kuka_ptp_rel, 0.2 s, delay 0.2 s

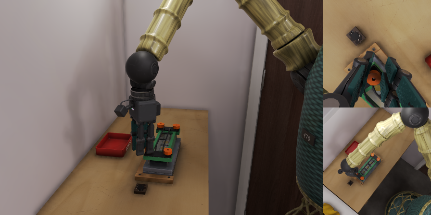R joints 141 17 32 116 -47 -45 33, 645 -74 982, 1 0 -100, 36 -93 0, 23. Torso joints 608. Camera 631 663 1364, -5 -94 -34, -100 5 1

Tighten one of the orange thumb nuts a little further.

PTP_REL {A1 0.84, A2 -1.05, A3 -1.43, A4 0.07, A5 1.89, A6 1.12, A7 4.76}
GRIP(13.4)
